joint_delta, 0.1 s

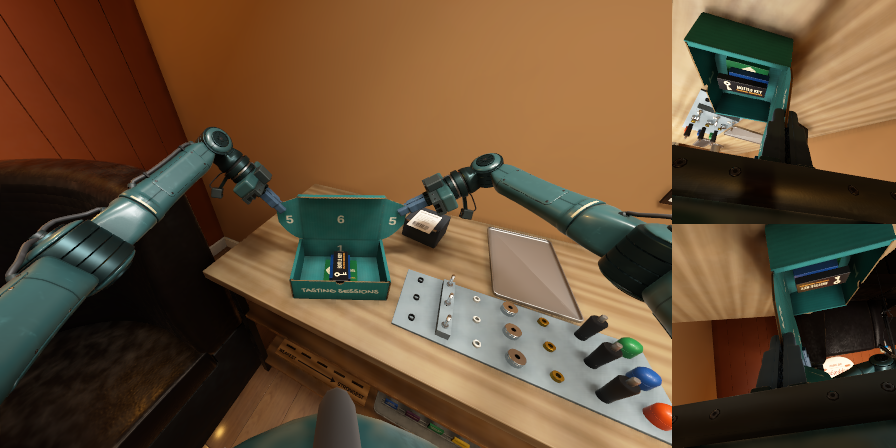R joints 82 37 -80 51 135 -74 -81, 622 -176 188, 9 82 -57, -100 8 -4, 2. L joints 78 25 -55 50 94 -89 -67, 630 151 190, 5 -58 -81, 100 4 4, 2. Torso joints 370. Base. Camera 117 0 513, 80 0 -59, 0 -100 0

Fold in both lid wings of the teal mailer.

R496576481651475634618502 L462549512614486555632502 B500500500
